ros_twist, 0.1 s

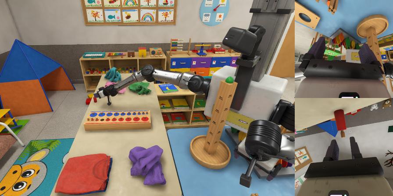R 315 -976 85, 32 -86 -41, 94 35 0, 34. L 381 161 287, -40 7 -91, -18 -98 0, 94. Base. Camera 885 141 754, -63 -59 -51, -69 73 0

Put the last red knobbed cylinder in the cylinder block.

right_twist: {linear: {x: 0.018, y: -0.039, z: -0.021}, angular: {x: 0.00, y: 0.00, z: 0.00}}
right_gripper: {position: 0.034}
left_twist: {linear: {x: 0.000, y: 0.000, z: 0.000}, angular: {x: 0.00, y: 0.00, z: 0.00}}
left_gripper: {position: 0.094}
cmd_vel: {linear: {x: 0.000, y: 0.000}, angular: {z: 0.00}}
